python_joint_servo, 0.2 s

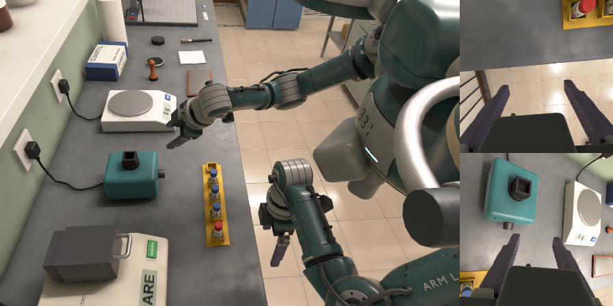R joints 40 25 -37 90 4 -98 19, 465 -278 204, 44 -45 -78, 0 -87 50, 48. L joints 45 10 -77 102 47 -101 83, 241 -2 119, 0 0 -100, 0 -100 0, 80. Torso joints 770. Camera 414 340 749, -12 -70 -70, -99 10 7
right.servo_j([0.690, 0.440, -0.647, 1.575, 0.074, -1.717, 0.329])
right.gripper.move(0.048)
left.servo_j([0.786, 0.167, -1.344, 1.774, 0.816, -1.756, 1.442])
left.gripper.move(0.080)
torso.move(0.770)

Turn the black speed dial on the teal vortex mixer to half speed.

right.servo_j([0.734, 0.442, -0.626, 1.618, 0.093, -1.796, 0.295])
left.servo_j([0.794, 0.167, -1.340, 1.786, 0.826, -1.768, 1.449])
torso.move(0.745)
